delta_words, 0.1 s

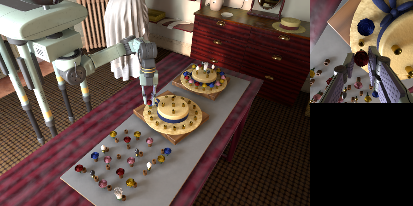R -21 697 881, 1 99 -17, 100 0 9, 24. Base. Camera 1639, 1 63 78, 100 -1 0

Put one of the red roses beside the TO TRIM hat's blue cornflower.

R down 4 close 4 B500500500
